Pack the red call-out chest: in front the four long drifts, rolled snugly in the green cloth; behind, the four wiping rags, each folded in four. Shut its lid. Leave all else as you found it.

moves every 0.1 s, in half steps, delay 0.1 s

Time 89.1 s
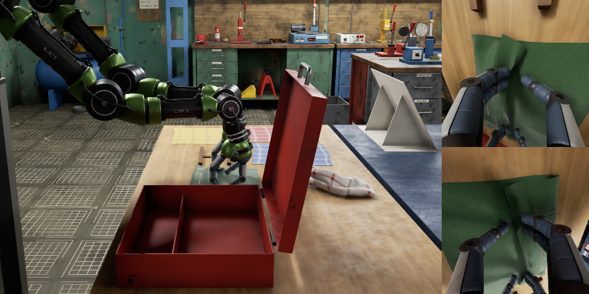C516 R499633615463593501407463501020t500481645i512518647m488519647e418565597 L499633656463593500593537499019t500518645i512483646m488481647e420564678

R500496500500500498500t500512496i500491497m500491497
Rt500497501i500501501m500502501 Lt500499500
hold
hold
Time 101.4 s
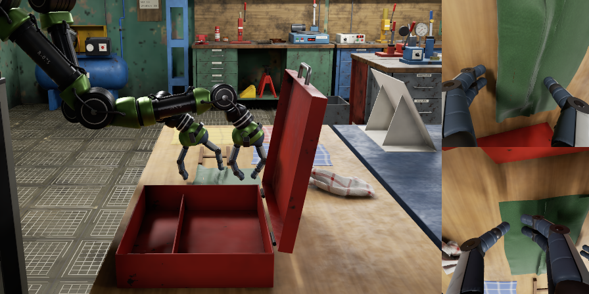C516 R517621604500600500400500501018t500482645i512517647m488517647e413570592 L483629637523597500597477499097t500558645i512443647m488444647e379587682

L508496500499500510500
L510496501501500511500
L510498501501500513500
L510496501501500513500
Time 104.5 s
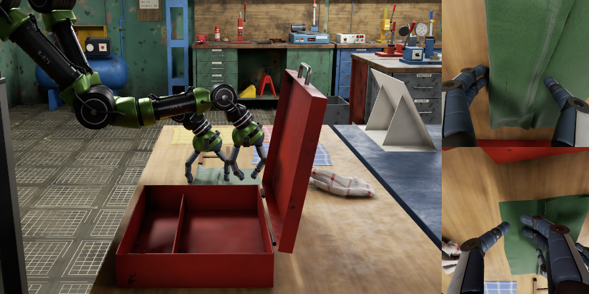C516 R517621604500600500400500501018t500482645i512517647m488517647e413570592 L488635637502600500600498498097t500558645i512443647m488444647e392582677

hold
Lt500491500i500508500m500509500
L496500501t500487500i500511500m500512500
Lt500488500i500511500m500512500
L496500501500500502500t500488500i500512500m500512500
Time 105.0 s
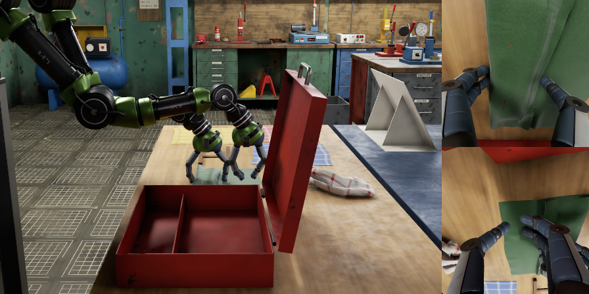C516 R517621604500600500400500501018t500482645i512517647m488517647e413570592 L487635637501600500600499498081t500549645i512450647m488452646e392582677

L496500501t500488500i500512500m500512500
L496502501t500488500i500512500m500512500
Lt500492500i500512500m500512500
L496502501t500501500i500507500m500499500
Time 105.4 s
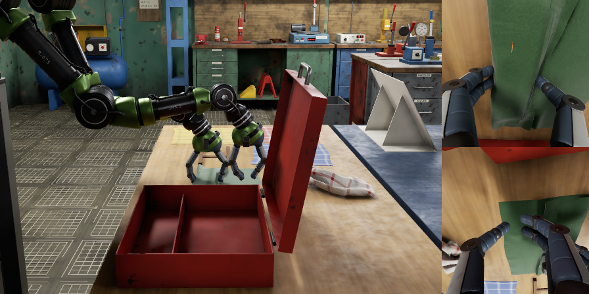C516 R517621604500600500400500501018t500482645i512517647m488517647e413570592 L487635637500600500600500498067t500541646i512458647m488457647e392582677

Lt500486498i500510499m500510499
L496504501t500472493i500520497m500520497
Lt500461487i500529494m500529494
Lt500462487i500530493m500530493
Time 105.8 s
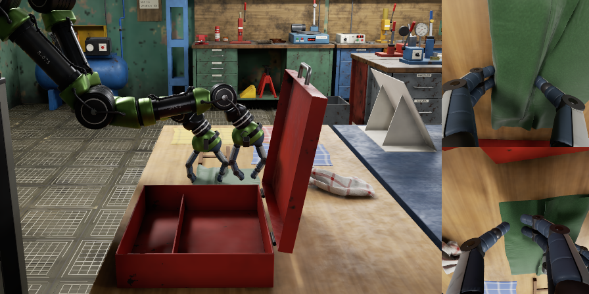C516 R517621604500600500400500501018t500482645i512517647m488517647e413570592 L487635637500600500600500498061t500538645i512460647m488460647e392582677

Lt500471488i500528492m500528492
Lt500482495i500521495m500521495
Lt500490499i500516497m500516497
Lt500495501i500512498m500511498
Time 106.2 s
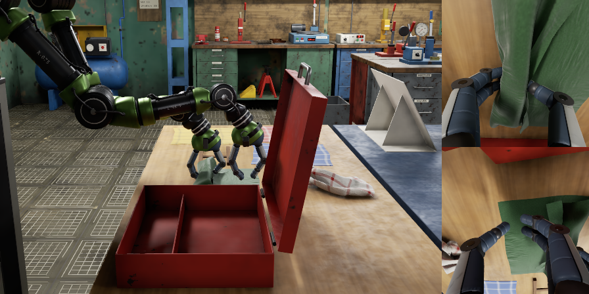C516 R516621604500600500400500501018t500482645i512517647m488517647e413570592 L486634637501600500600499498020t500513639i512475645m488476644e392582677

Lt500499502i500508499m500507499
Lt500502503i500505500m500504500
L495514503t500505503i500502501m500501501
Lt500503502
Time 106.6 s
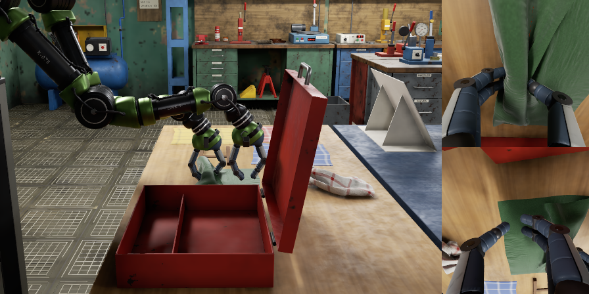C516 R517621604500600500400500501018t500482645i512517647m488517647e414570592 L487633636501600500600499498023t500517643i512476645m488477645e392582677

Li500502500
Lt500500501i500501500m500501500
hold
Lt500500501i500500501m500500501
